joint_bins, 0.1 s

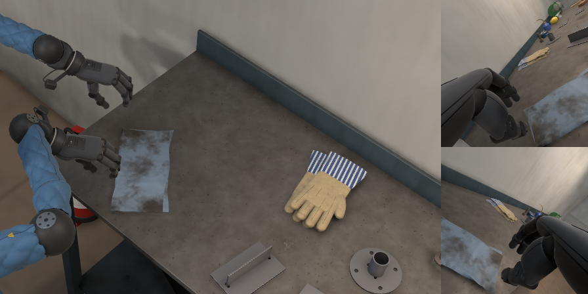R joints 107 -15 -90 96 -135 108 -69, 465 158 1021, 35 1 -94, 93 -11 34, 37, tips 17 20 124, 26 73 125, 6 73 124, -15 74 121. L joints -40 85 57 133 60 -51 44, 491 372 1022, 34 -9 -94, -94 8 -34, 37, tips 17 -20 123, 26 -74 124, 6 -73 125, -15 -73 121. Torso joints 292. Camera 544 -974 2427, 11 64 -76, 99 -8 8

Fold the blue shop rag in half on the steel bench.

128 129 128 129 128 128 128 98 128 128 128 128 128 128 128 128 128 128 128 128 128 128 128 128 128 128 128 100 128 128 128 128 128 128 128 128 128 128 128 128 128
